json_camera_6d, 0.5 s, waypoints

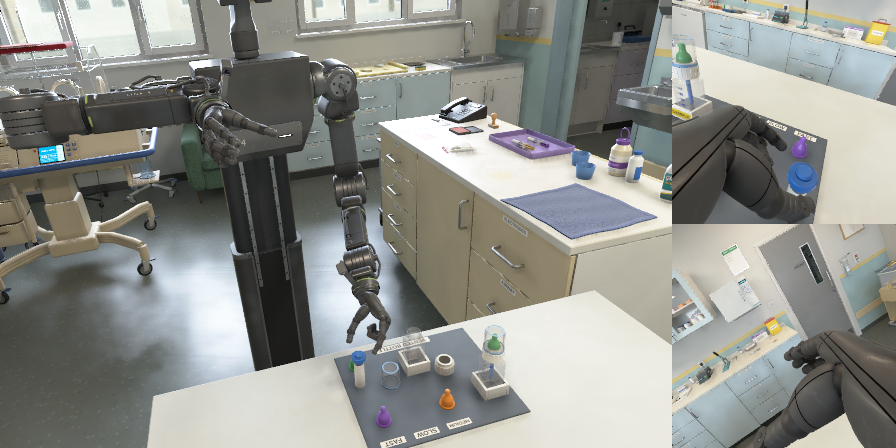R -127 -132 713, 87 40 -28, -43 36 -83, 81, tips 13 -10 103, 18 89 104, 3 90 105, -11 90 102, -24 88 86. L 59 260 999, -41 87 -27, -81 -21 55, 35, tips 13 -6 104, 13 -71 105, 5 -37 63, -8 -34 56, -17 -33 50. Base. Camera 780, -7 -90 -44
{"right": {"position": [-0.127, -0.132, 0.713], "rotation": [0.228, -0.844, -0.485, -0.428, 0.361, -0.829], "gripper": 0.081, "thumb": [0.013, -0.010, 0.103], "index": [0.018, 0.089, 0.104], "middle": [0.003, 0.090, 0.105], "ring": [-0.011, 0.090, 0.102], "little": [-0.024, 0.088, 0.086]}, "left": {"position": [0.059, 0.260, 0.999], "rotation": [-0.423, -0.439, -0.793, -0.810, -0.210, 0.548], "gripper": 0.035, "thumb": [0.013, -0.006, 0.104], "index": [0.013, -0.071, 0.105], "middle": [0.005, -0.037, 0.063], "ring": [-0.008, -0.034, 0.056], "little": [-0.017, -0.033, 0.050]}, "base": [0.000, 0.000, 0.000]}

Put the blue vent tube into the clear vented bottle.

{"right": {"position": [-0.128, -0.132, 0.713], "rotation": [0.228, -0.845, -0.484, -0.428, 0.360, -0.829], "gripper": 0.081, "thumb": [0.013, -0.010, 0.103], "index": [0.018, 0.089, 0.104], "middle": [0.003, 0.090, 0.105], "ring": [-0.011, 0.090, 0.102], "little": [-0.024, 0.088, 0.086]}, "left": {"position": [0.051, 0.282, 0.995], "rotation": [-0.423, -0.436, -0.794, -0.811, -0.210, 0.547], "gripper": 0.003, "thumb": [0.013, -0.023, 0.105], "index": [0.013, -0.055, 0.105], "middle": [0.005, -0.037, 0.063], "ring": [-0.009, -0.034, 0.056], "little": [-0.017, -0.033, 0.051]}, "base": [0.000, 0.000, 0.000]}
